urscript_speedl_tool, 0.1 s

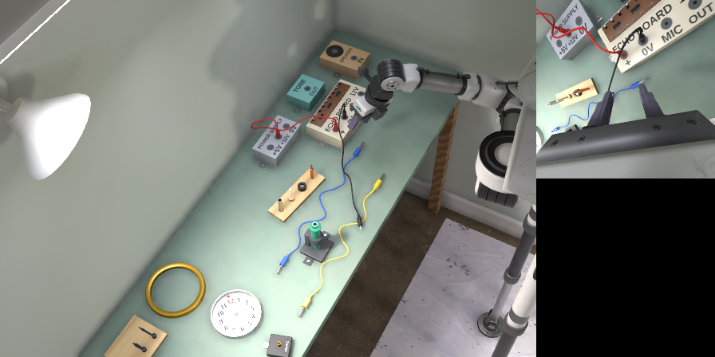R 108 1532 1292, -35 93 10, 75 22 62, 45. Base. Camera 1669, -8 81 59, 100 10 0

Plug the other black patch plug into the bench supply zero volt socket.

speedl(in_tool([-0.137, -0.118, 0.006, 0.07, -0.77, 0.39]), a=5)
rq_move(150)
set_base([0.000, 0.000, 0.00])
